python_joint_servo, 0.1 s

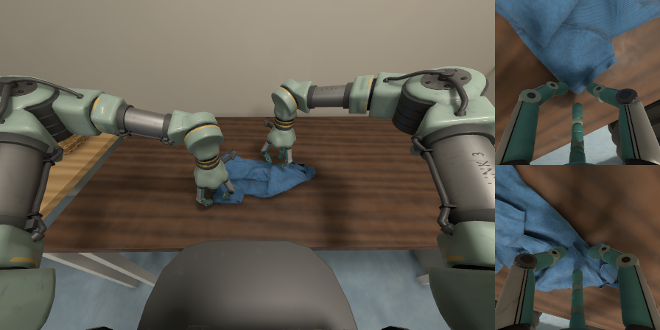R joints 106 21 -114 83 -98 89 -60, 560 -115 855, 0 0 -100, 0 -100 0, 40, tips 0 -28 147, 24 14 146, -24 14 147. L joints 105 29 -108 119 -110 89 -38, 410 101 842, 0 1 -100, -17 -99 -1, 34, tips 0 25 147, 21 -13 147, -21 -13 147. Torso joints 248. Base. Head 0 45. Camera 108 0 1286, 70 0 -71, 0 -100 0
right.servo_j([1.855, 0.367, -1.994, 1.442, -1.715, 1.548, -1.045])
right.gripper.move(0.040)
right.move_thumb(0.000, -0.028, 0.147)
right.move_index(0.024, 0.014, 0.146)
right.move_middle(-0.024, 0.014, 0.147)
left.servo_j([1.839, 0.498, -1.888, 2.084, -1.912, 1.549, -0.665])
left.gripper.move(0.034)
left.move_thumb(0.000, 0.025, 0.147)
left.move_index(0.021, -0.013, 0.147)
left.move_middle(-0.021, -0.013, 0.147)
torso.move(0.248)
base.move(0.000, 0.000, 0.000)
head.move(-0.001, 0.784)

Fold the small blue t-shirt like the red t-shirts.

right.servo_j([1.851, 0.366, -1.995, 1.442, -1.717, 1.545, -1.043])
left.servo_j([1.834, 0.498, -1.890, 2.086, -1.917, 1.547, -0.661])
